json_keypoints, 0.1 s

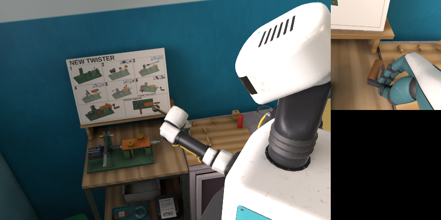R 499 -423 71, 26 9 -96, 9 -99 -7, 2, tips 16 38 124, 25 55 126, 8 56 125, -10 43 56, -22 42 51. Base. Camera -39 363 911, 48 -65 -59, -83 -55 -7
{"arm": {"points": [468.1, -433.9, 186.5, 498.4, -411.5, 72.0, 500.4, -433.5, 70.4], "thumb": [15.5, 38.2, 124.2], "index": [24.5, 54.9, 125.7], "middle": [7.9, 55.7, 125.1], "ring": [-10.4, 43.3, 55.6], "little": [-22.1, 41.8, 50.9]}, "base": [0.0, 0.0, 0.000]}

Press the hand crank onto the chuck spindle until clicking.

{"arm": {"points": [471.5, -417.1, 189.3, 506.7, -408.3, 74.4, 502.9, -427.9, 73.5], "thumb": [19.9, 65.2, 112.2], "index": [20.6, 41.2, 119.7], "middle": [5.5, 42.8, 118.1], "ring": [-10.6, 43.6, 55.4], "little": [-21.4, 41.0, 51.6]}}
